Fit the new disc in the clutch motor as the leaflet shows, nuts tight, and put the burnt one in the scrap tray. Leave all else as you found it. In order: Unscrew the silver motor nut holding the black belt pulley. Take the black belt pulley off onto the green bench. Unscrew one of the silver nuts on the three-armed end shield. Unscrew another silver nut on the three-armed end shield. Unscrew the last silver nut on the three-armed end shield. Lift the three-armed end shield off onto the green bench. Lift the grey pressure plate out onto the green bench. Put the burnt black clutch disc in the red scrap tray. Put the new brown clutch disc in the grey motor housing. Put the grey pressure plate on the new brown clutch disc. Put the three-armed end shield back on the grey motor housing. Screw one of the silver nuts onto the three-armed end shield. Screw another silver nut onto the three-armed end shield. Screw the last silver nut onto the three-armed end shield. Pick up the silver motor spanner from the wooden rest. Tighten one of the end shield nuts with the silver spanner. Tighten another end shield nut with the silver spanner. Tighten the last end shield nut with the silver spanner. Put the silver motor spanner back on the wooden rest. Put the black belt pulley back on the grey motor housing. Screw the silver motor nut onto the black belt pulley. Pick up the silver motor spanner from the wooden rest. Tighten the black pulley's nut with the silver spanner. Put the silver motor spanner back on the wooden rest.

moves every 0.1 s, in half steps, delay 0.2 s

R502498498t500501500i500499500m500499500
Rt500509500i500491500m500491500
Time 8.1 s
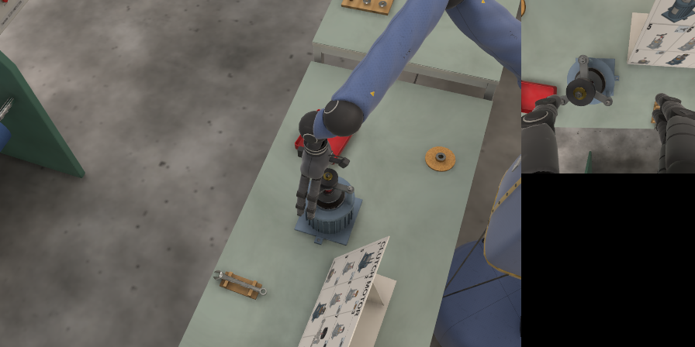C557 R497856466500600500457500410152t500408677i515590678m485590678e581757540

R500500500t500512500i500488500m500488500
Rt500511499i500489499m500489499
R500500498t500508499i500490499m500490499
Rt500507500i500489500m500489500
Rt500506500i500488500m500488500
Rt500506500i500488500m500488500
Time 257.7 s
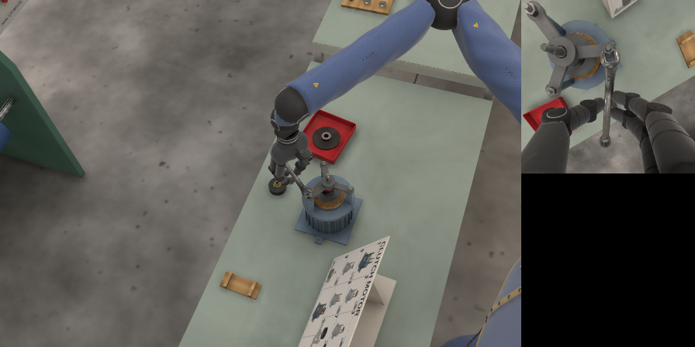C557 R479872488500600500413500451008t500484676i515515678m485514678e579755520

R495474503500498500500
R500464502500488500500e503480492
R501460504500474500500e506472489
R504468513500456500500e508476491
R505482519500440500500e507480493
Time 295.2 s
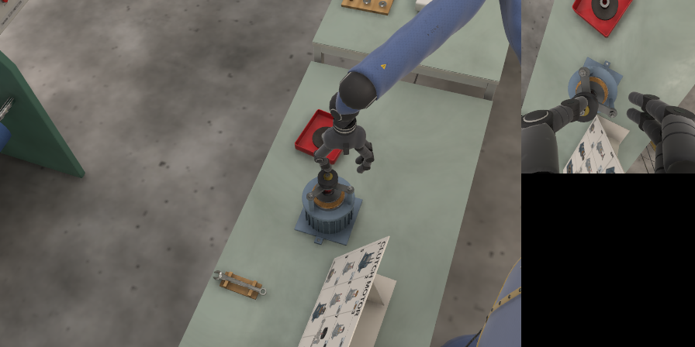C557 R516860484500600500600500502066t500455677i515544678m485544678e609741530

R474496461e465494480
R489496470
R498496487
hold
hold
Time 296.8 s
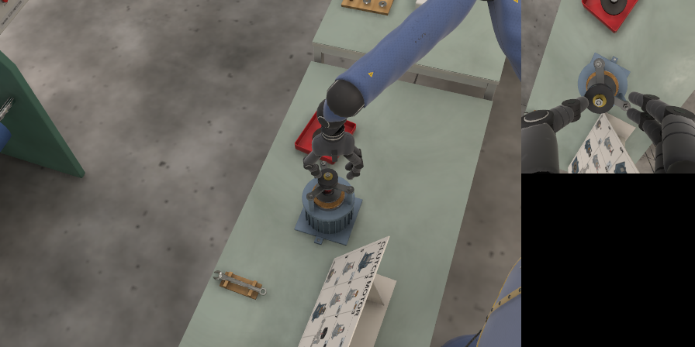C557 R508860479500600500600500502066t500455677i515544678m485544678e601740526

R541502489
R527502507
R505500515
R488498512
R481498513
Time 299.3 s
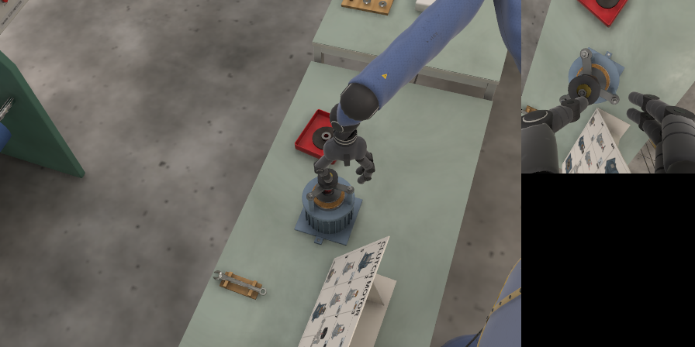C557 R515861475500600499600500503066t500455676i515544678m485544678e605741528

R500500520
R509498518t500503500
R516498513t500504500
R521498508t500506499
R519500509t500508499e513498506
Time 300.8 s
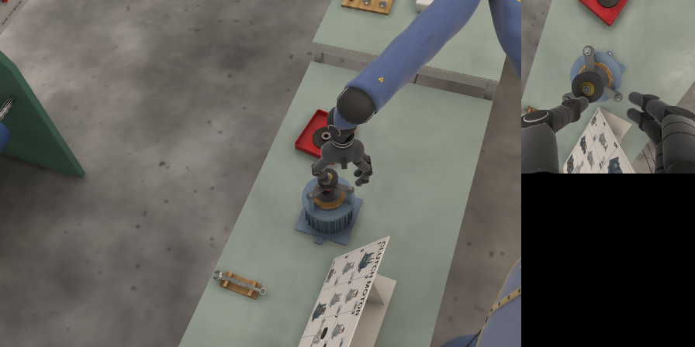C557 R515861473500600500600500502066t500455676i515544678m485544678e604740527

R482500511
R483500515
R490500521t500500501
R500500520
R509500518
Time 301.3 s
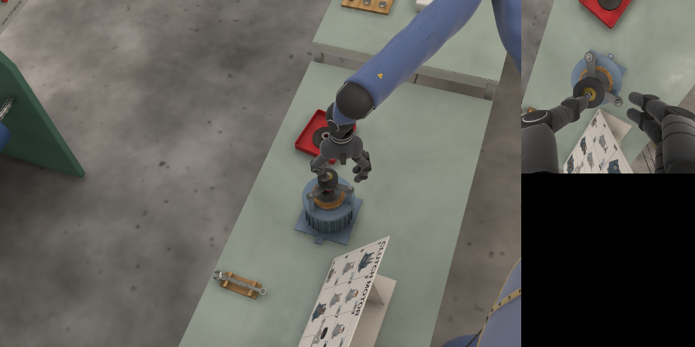C557 R513861477500600499600500503067t500454676i515544678m485544678e604741528

R516500513t500505500
R521498508t500506500
R518498511t500508499
R510500514t500509499
R484498507t500508499
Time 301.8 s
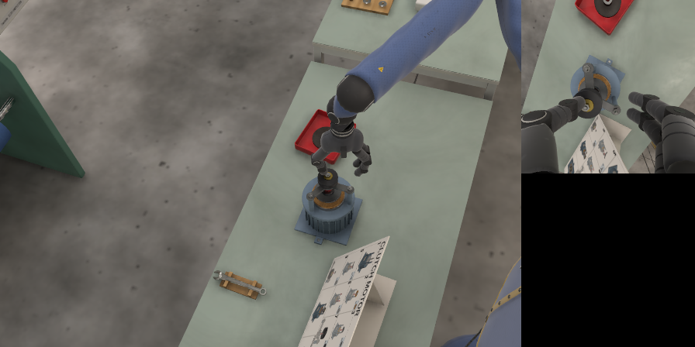C557 R515861482499600500600501502072t500450677i515544678m485544678e608741530

R462494495t500502500
R462494475t500498500e461494479
R474496461t500496500
R489494470
hold
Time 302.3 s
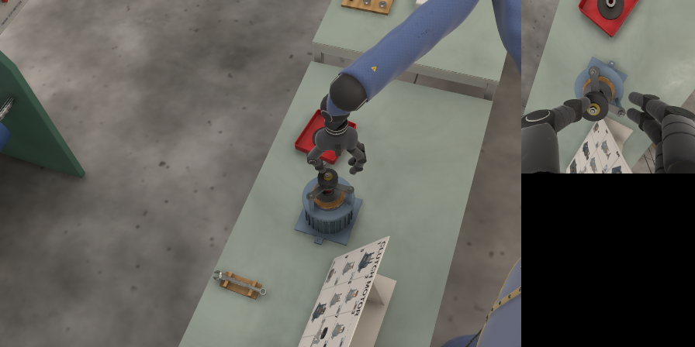C557 R510860482500600500600500502063t500458676i515544678m485544678e603741528

hold
hold
R508498477
R517498462
R517500475
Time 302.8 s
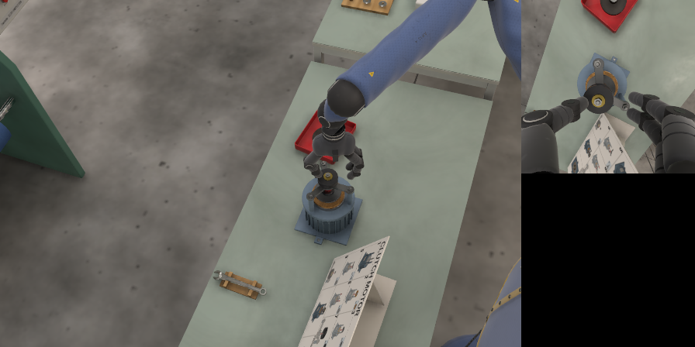C557 R509860479500600500600500502066t500455676i515544678m485544678e601740526

R513502496
R512504510
R512500514
R504498513
R498498512
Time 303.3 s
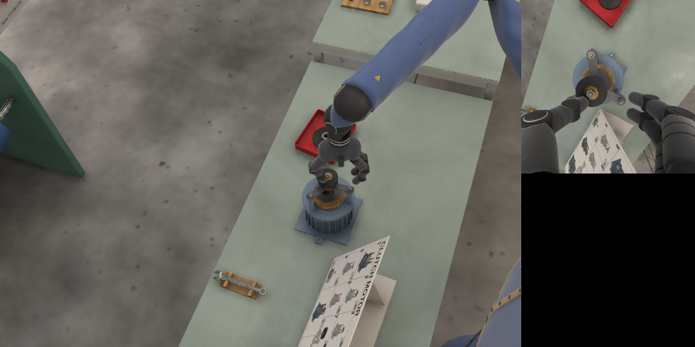C557 R512861475500600500600500502066t500455676i515544678m485544678e602741527

R500498514
R503498517t500503500
R507498516
R512500512t500505500
R508500514t500506500
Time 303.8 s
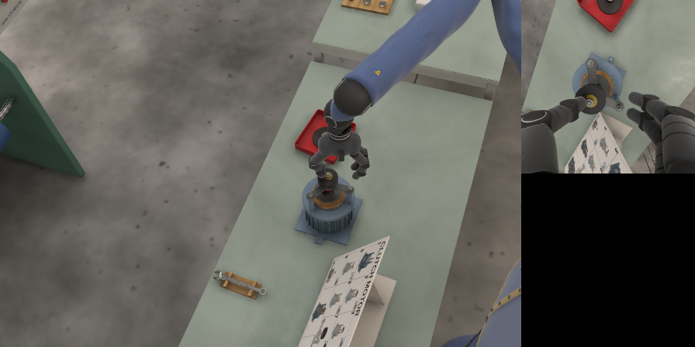C557 R512861479500600500600500503069t500452676i515544678m485544678e605741529

R500498514e502500500
R488494508t500506500
R478492498t500501500
R476494477t500498500
R480496462
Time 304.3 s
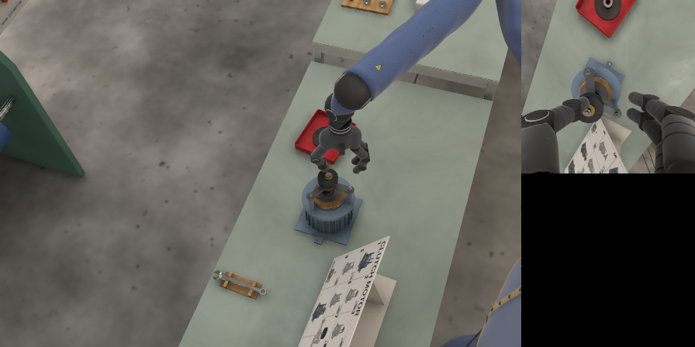C557 R513861484500600500600500502064t500457676i515544678m485544678e606741529

R489496470
hold
Rt500499500
R502498498
R501498496
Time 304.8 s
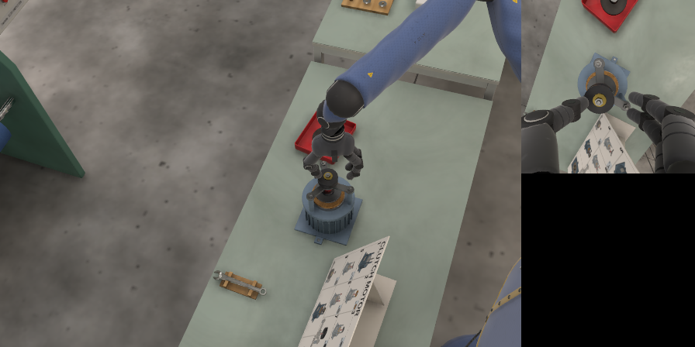C557 R508860479500600500600500502066t500456676i515544678m485544678e601741526

hold
R497490493t500508500i500492500m500492500
R493478493500496500500t500512500i500488500m500488500
R477470480500490500500t500512500i500488500m500488500
R454470461500480500500t500512500i500488500m500488500e460480462
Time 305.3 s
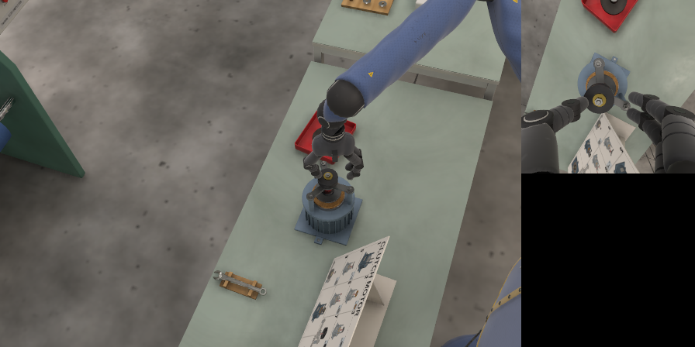C557 R508860478500600500600500502064t500456676i515542678m485543678e601741526

R431478445502470500500t500512500i500488500m500489500e433480445
R411490431502462500500t500510500i500489500m500489500e414490436
R404508424500458500500t500503499i500497499m500498499e404504432
R405526426500458500500t500502500i500498500m500498500e404516432
R411544431500460502500t500503500i500498500m500499500e408526437
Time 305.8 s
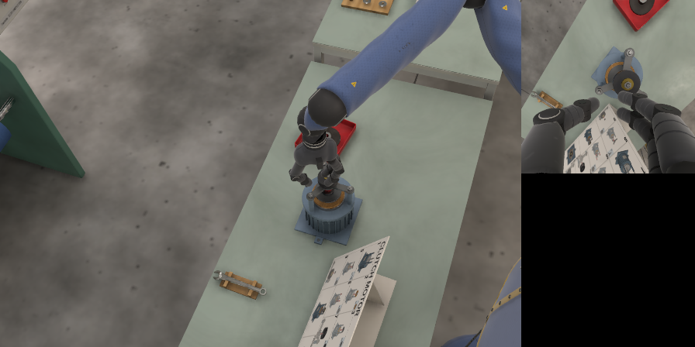C557 R493854467500600500597500524026t500476677i515524678m485524678e587736514

R416560434500462502500t500509498i500493499m500494499e411538441
R422572437500464502500t500499500i500501500m500501500e413548442
R423580440499466504500t500504498i500496499m500496499e415552440
R423582442499466504500t500497501i500501501m500500501e419556439
R425582442499466504500
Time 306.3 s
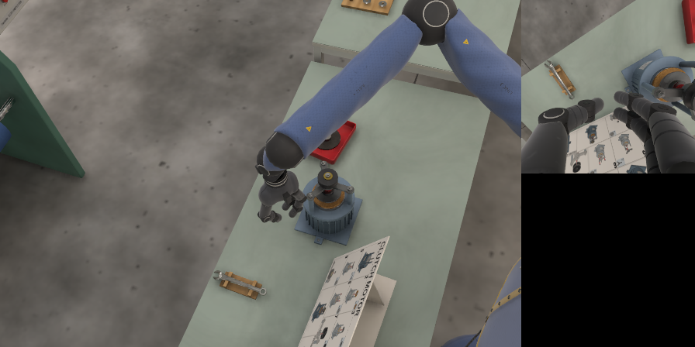C557 R469867449502600500582499558015t500482675i515519677m485520677e561743495

R425584440500466502500m500500501
R425582442502466502500
R427580442501468504500
R431576445499470504500e440580437
R443564455499474504500e452582453
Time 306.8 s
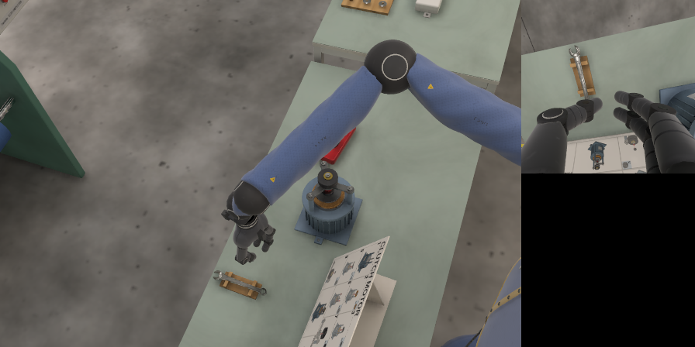C557 R448890434502600500559499581018t500479676i515520678m485520678e540758474

R461546471501482504500e467568470
R480524484502490502500e482546487
R495506493e492522497
R502498500500500502500
R502498500
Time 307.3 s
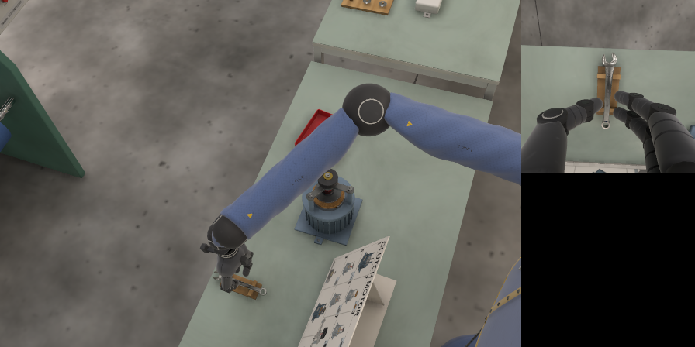C557 R435905423501600500541500591018t500479676i515520678m485520678e529774462

hold
hold
hold
R504498503
hold
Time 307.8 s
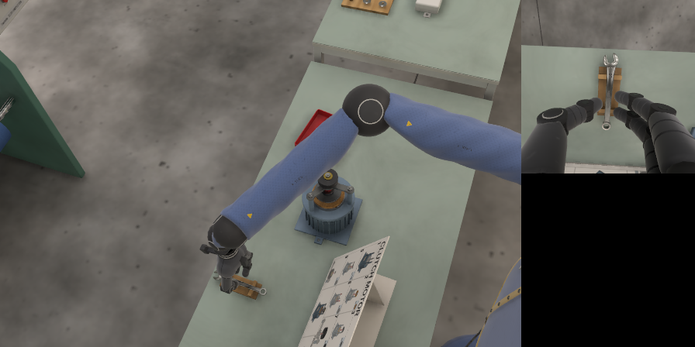C557 R434905423500600500541500591018t500479676i515520678m485520678e529775462

hold
hold
R500506498
R500516498
R500528498e491538503
R500534498e490552508
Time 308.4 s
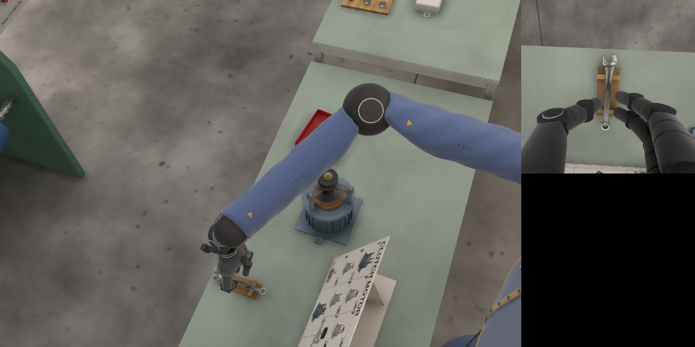C557 R435906424500600500541500591018t500479676i515520678m485520678e529775463

R502536498e491548506
R502528498e492532499
R503518496e494522497
R501510496
hold
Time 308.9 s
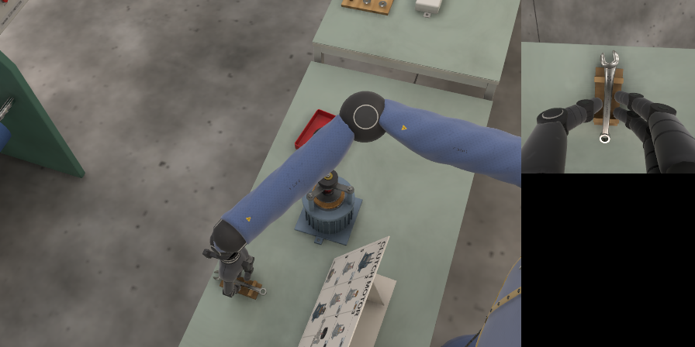C557 R435915424500600500541500591018t500479676i515520678m485520678e527784464

hold
hold
Rt500503500i500496500m500496500
Rt500504500i500495500m500495500
Ri500495500m500495500
R502498498t500504500i500495500m500495500
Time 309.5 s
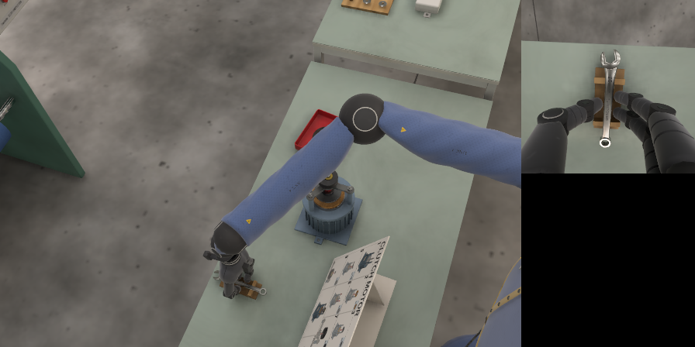C557 R435917424500600500541500591016t500480676i515518678m485518678e527785464

Rt500499500i500499500m500495500
Rt500503499i500497499m500498499
Rt500508496i500493497m500494497
Rt500515494i500490496m500492496
Ri500489496m500491496
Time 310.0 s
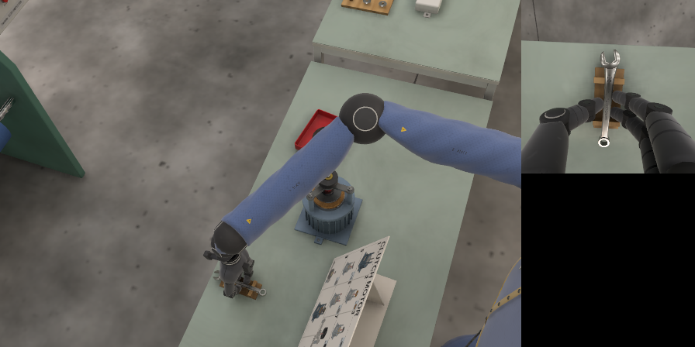C557 R435917424500600500541500591011t500482677i515515678m485514678e527785464

Rm500490496
Ri500489496
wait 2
R500492498
R500482498
R502466498
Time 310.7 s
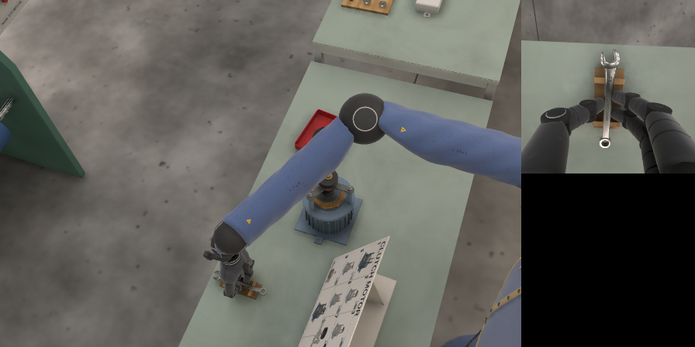C557 R435917424500600500541500591008t500484676i515515678m485514678e527785464

R502454500
R502456500
R500468498
R500482498
hold
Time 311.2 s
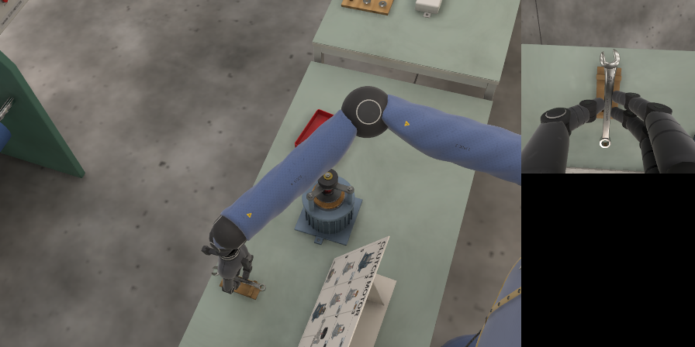C557 R435908424500600500541500591008t500484676i515515678m485514678e529780465

hold
R509486504
R521474510
R540456517
R555442524
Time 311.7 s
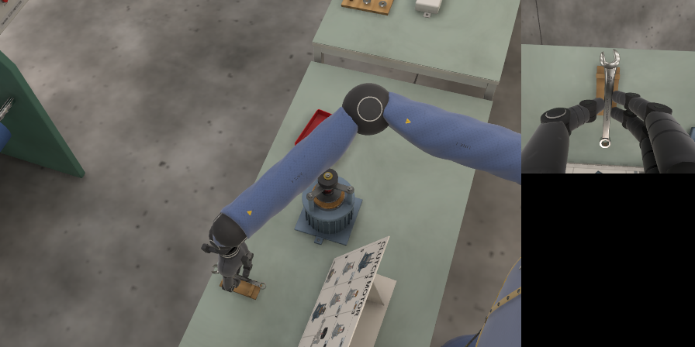C557 R436905424500600500541500591008t500484676i515515678m485514678e529778466

R561430531500502500500
R566428530
R566426530
R566426530500502498500
R567426532
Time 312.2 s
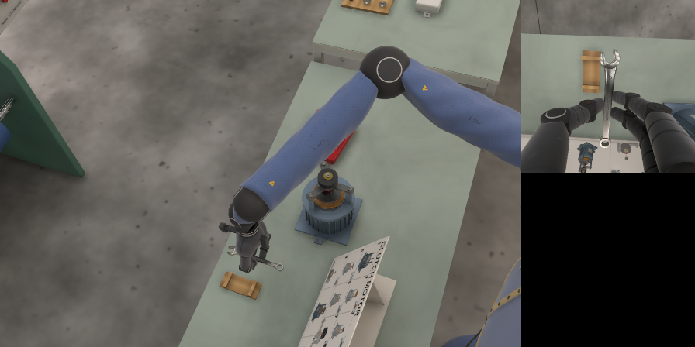C557 R451889432499600500542500591008t500484676i515515678m485514678e540764480

R566428530
R566426530498502498500
R567428532
R573430533501502496500
R577436534501502496500e568456541
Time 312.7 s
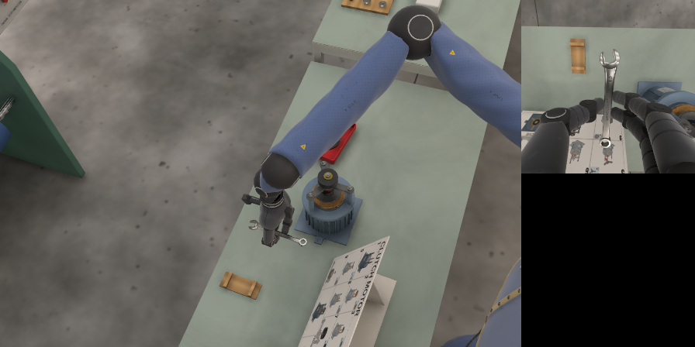C557 R469870441499600500543501590008t500484676i515515678m485514678e556750495

R586446540500502498500e577462548
R594456545500504498500e583472557
R603470549e588484564
R609482552e592492565
R613490553498502498500e596498564
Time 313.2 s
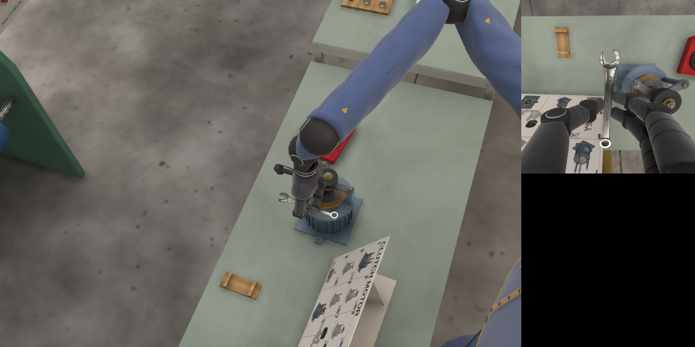C557 R492855452499600500545500589008t500484676i515515678m485514678e578739509

R611496552498504498500e597504562
R599506546501504496500e584510554
R583518537e567518546
R553528524e539520533
R528530511e515520521
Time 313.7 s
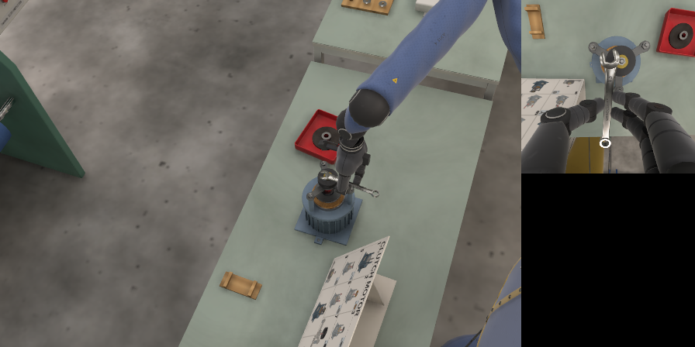C557 R520855466499600500547501588008t500484676i515515678m485514678e604738526

R510522502e502516513
R502512498e497512506
R503504496e501508506
R503500496e503504505
hold
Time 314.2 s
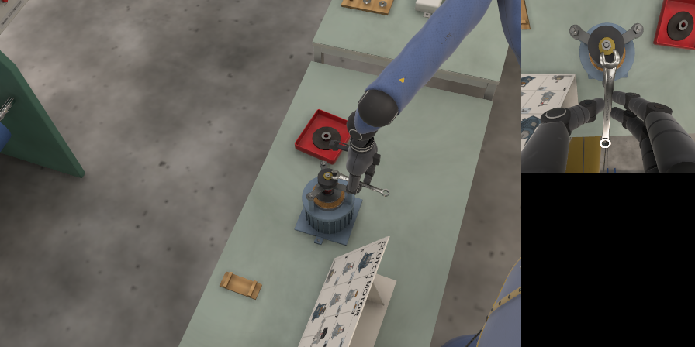C557 R526862469500600500547500588008t500484676i515515678m485514678e609741530

hold
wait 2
R499496496
R499496494
hold
hold
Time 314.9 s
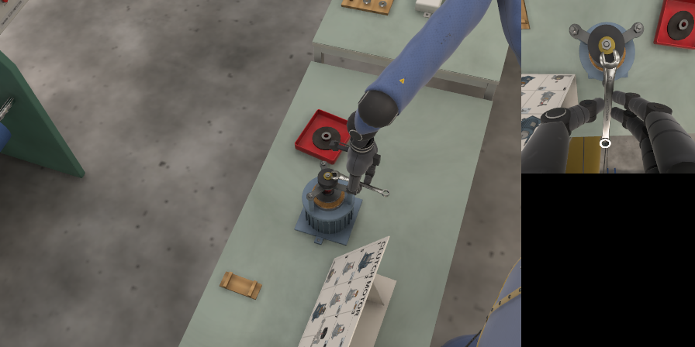C557 R526862469500600500547500588008t500484676i515515678m485514678e608741530

hold
R498498498
R494498499500502502500
R494500497
R497500495500500500500
R498500498
R500498502
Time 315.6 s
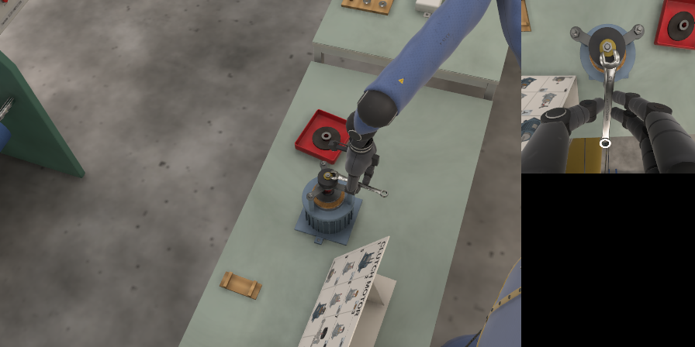C557 R525862469500600500548500588008t500484676i515515678m485514678e608742530

R500496498
R499496494
R499498496
R500498500
R500496498
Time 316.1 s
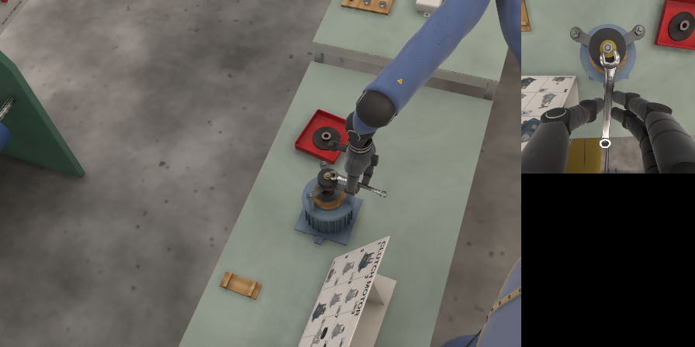C557 R524862469500600500548500588008t500484676i515515678m485514678e607742530

R499496496
hold
R498498498
hold
hold
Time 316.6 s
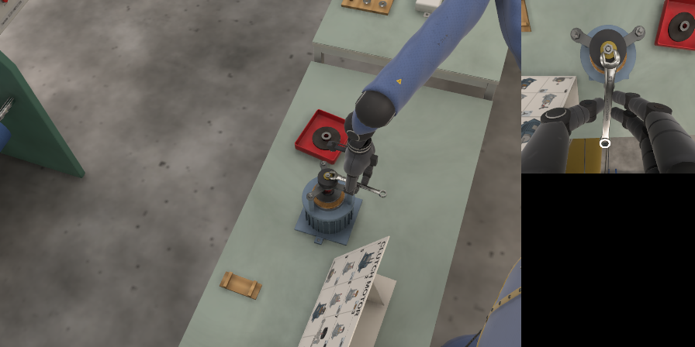C557 R524862469500600500548500588008t500484676i515515678m485514678e607742530

hold
R498496498
R494496499
R490498498
R488498498500504500500
R485496491500516500500
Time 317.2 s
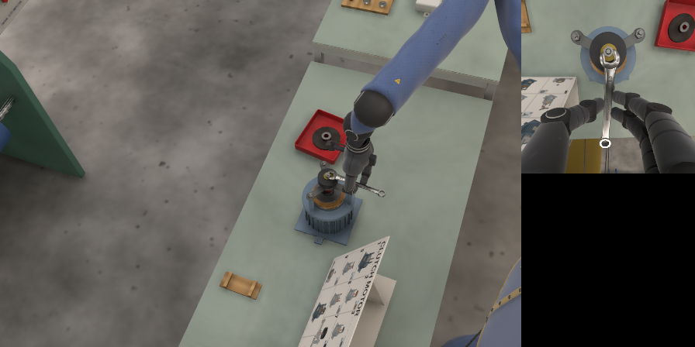C557 R523862470500600500548500588008t500484676i515515678m485514678e607742530

R485496483502528500500
R484498477502538500500
R481498472500544500500e475506492
R478498474500546500500e473506489
R476496477500548500500e473508491
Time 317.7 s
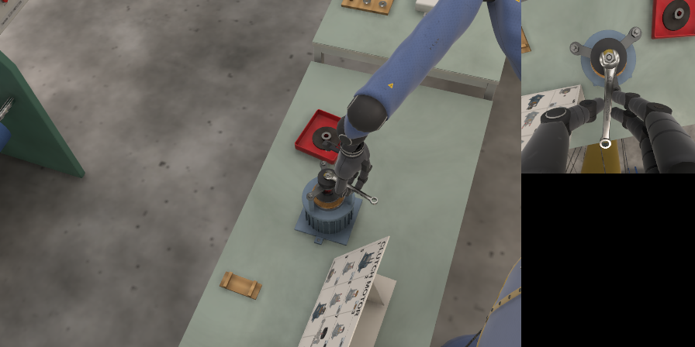C557 R519862466500600500567500574008t500484676i515514678m485514678e602743528

R473496479500548502500
R473496481502544502500
R478498486502534500500
R486498489500524500500
hold
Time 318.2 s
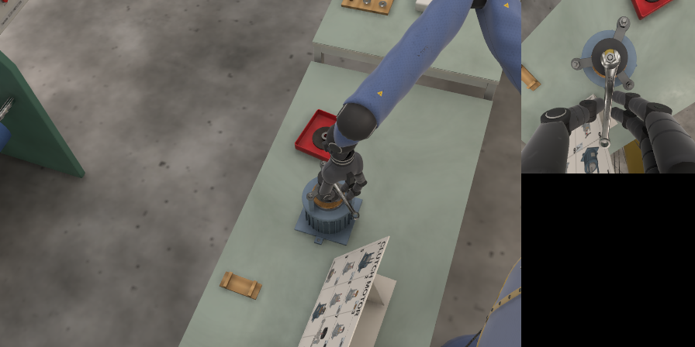C557 R512862461500600500592500539008t500484676i515515678m485514678e595745525

hold
hold
hold
hold
R497498495500504500500
R493498495500510500500
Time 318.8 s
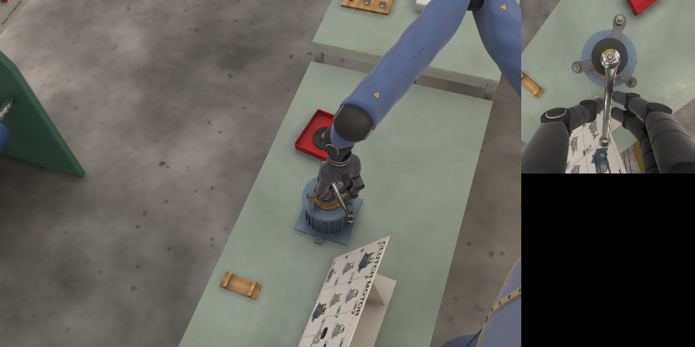C557 R511862460500600500595500532008t500484676i515515678m485514678e593745525

R489496494500518500500
R485496493500524500500
R483498493502526500500e485502491
R483498493502526500500t500512496i500488495e489486484
R481496495500528500500e494474479
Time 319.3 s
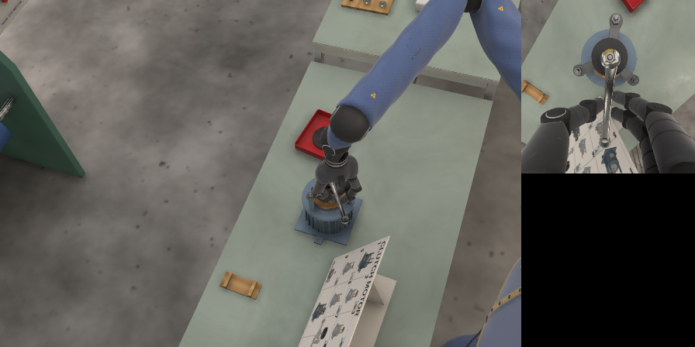C557 R509862460500600500598500520008t500484676i515515678m485514678e591746524

R480496496500528502500e493484484
R482496497500526502500
R482498497500524500500
R486498498500520500500
R490498498500514500500
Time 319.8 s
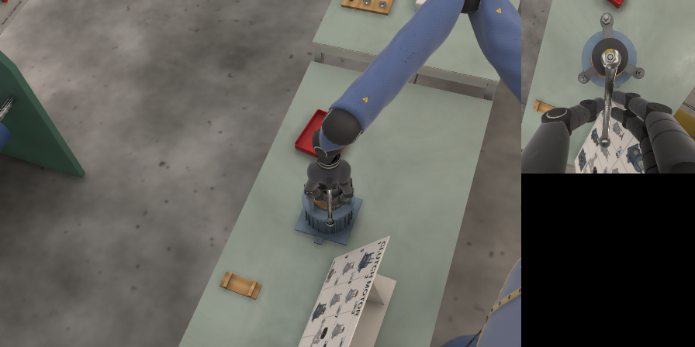C557 R504862459500600500600500494008t500484676i515515678m485514678e588743520

hold
hold
hold
R503496496502496500500
R505496497502494500500
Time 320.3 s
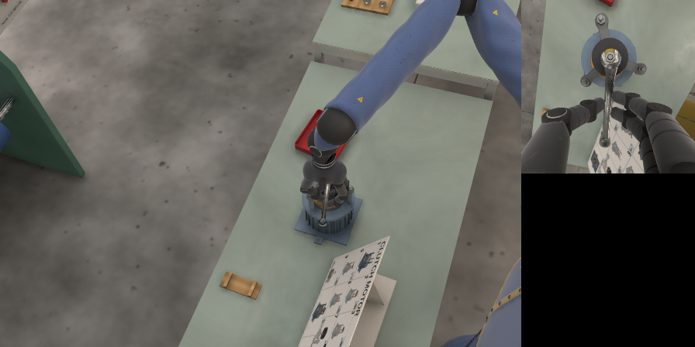C557 R501862460500600499599500483008t500484676i515515678m485514678e586744519

R505498495500494500500
R507498495500494500500
hold
hold
hold
